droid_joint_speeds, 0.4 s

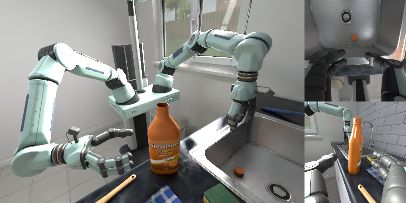R joints 41 43 -7 85 31 115 -90, 615 -408 1030, 46 89 -1, 89 -46 0, 102, tips 0 -63 177, 15 61 178, -15 61 178. L joints -18 61 5 46 -53 95 87, 746 23 997, 4 0 -100, 0 -100 0, 53, tips 0 38 176, 15 -37 178, -15 -36 178. Torso joints 495. Camera 947 -510 1328, -77 49 -42, 56 82 -7

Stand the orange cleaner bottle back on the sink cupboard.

[0.08, 0.00, 0.02, -0.06, -0.09, 0.09, -0.02, 0.33, 0.000, 0.000, 0.000, 0.000, 0.000, 0.000, 0.000, 0.000, 0.000, 0.00, 0.00, 0.00, 0.00, 0.00, 0.00, 0.00, 0.66, 0.000, 0.000, 0.000, 0.000, 0.000, 0.000, 0.000, 0.000, 0.000, 0.000]
